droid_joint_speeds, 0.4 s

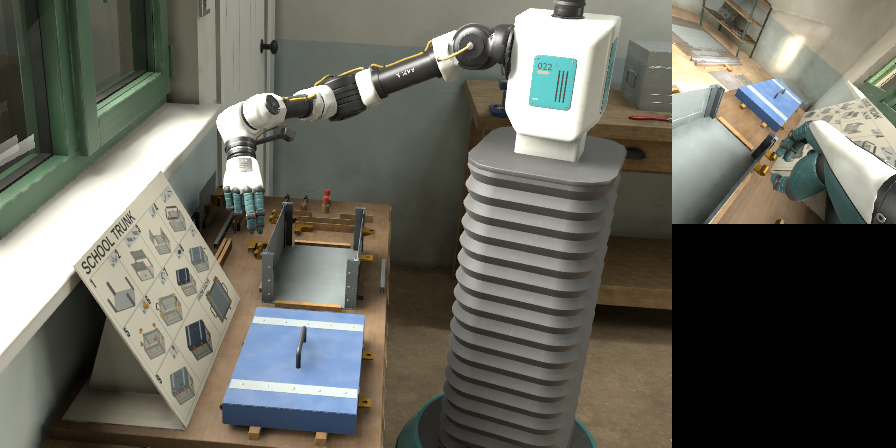R joints 11 63 84 96 -63 -43, 470 -488 161, 10 15 -98, 83 53 17, 24, tips 15 27 124, 24 66 125, 7 67 125, -9 40 66, -21 39 60. Torso joints 359. Base. Camera 1725 233 765, -85 -37 -38, -41 91 4

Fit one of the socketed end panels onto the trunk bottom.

[0.00, 0.00, 0.00, 0.00, 0.00, 0.00, 0.75, 0.000, 0.000, 0.000, 0.000, 0.000, 0.000, 0.000, 0.000, 0.000, 0.000, 0.000, 0.000, 0.000, 0.000, 0.000, 0.000, 0.000, 0.000, -0.037]
